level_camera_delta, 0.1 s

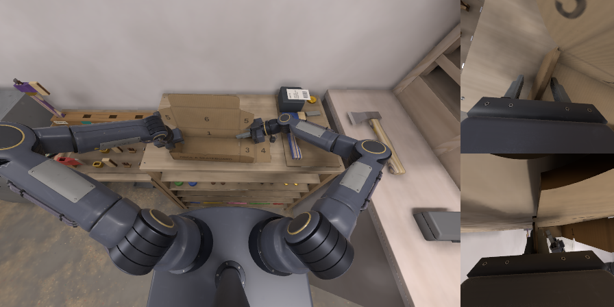R 42 666 488, -91 42 2, -3 -1 -100, 3. L -256 663 440, 0 94 35, 96 -10 27, 56. Base. Head 1 60. Camera 693, 0 86 50, 100 0 0

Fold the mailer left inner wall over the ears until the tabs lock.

R501501500501499500497 L508503511511524510499 B500500500
